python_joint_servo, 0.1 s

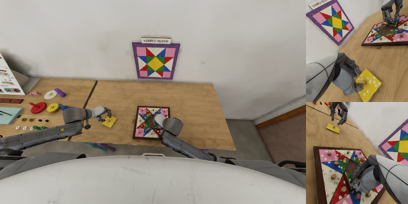R joints 3 24 -60 120 -4 -68 30, 383 -21 844, 0 0 -100, 79 61 0, 3, tips 17 40 134, 26 59 136, 7 61 135, -11 46 62. L joints 3 76 -55 120 19 -24 38, 417 356 864, 0 0 -100, -82 58 0, 27, tips 15 -30 134, 26 -72 136, 7 -72 135, -10 -43 71. Torso joints 872. Base. Head 2 57. Camera 123 5 1557, 54 2 -84, 4 -100 0
right.servo_j([0.054, 0.420, -1.054, 2.100, -0.063, -1.182, 0.528])
right.gripper.move(0.003)
right.move_thumb(0.017, 0.040, 0.134)
right.move_index(0.026, 0.059, 0.136)
right.move_middle(0.007, 0.061, 0.135)
right.move_ring(-0.011, 0.046, 0.062)
left.servo_j([0.054, 1.324, -0.961, 2.094, 0.339, -0.411, 0.658])
left.gripper.move(0.027)
left.move_thumb(0.015, -0.030, 0.134)
left.move_index(0.026, -0.072, 0.136)
left.move_middle(0.007, -0.072, 0.135)
left.move_ring(-0.010, -0.043, 0.071)
torso.move(0.872)
base.move(0.000, 0.000, 0.000)
head.move(0.036, 0.996)

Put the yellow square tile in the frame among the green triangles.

right.servo_j([0.051, 0.425, -1.052, 2.102, -0.061, -1.178, 0.527])
right.gripper.move(0.000)
right.move_thumb(0.017, 0.047, 0.132)
right.move_index(0.025, 0.055, 0.134)
right.move_middle(0.006, 0.057, 0.133)
right.move_ring(-0.011, 0.045, 0.063)
left.servo_j([0.054, 1.320, -0.960, 2.097, 0.336, -0.417, 0.659])
left.move_ring(-0.011, -0.043, 0.071)
head.move(0.034, 0.995)
